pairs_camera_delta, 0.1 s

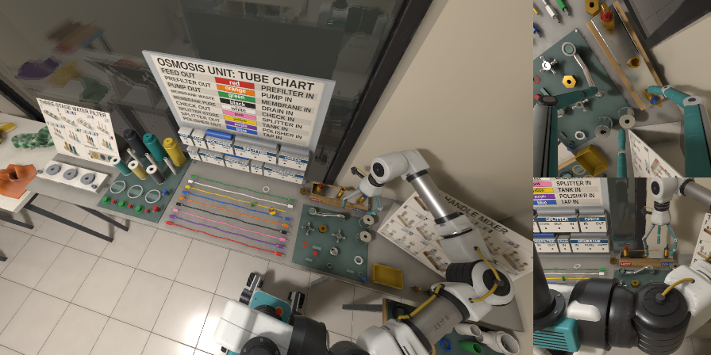R 386 109 923, 3 49 87, 98 -20 8, 107, tips 0 -59 200, 53 31 200, -52 30 200. Base. Camera 972, -1 -51 -86

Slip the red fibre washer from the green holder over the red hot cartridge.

position x=-15 y=+12 z=+0 rotation rx=+0.0 ry=+6.3 rz=+10.8 grip=-20 thumb thumb_x=+0 thumb_y=+12 thumb_z=+0 index index_x=-10 index_y=-6 index_z=+0 middle middle_x=+10 middle_y=-6 middle_z=+0 | base forward=+0 left=+0 turn_left=+0.0
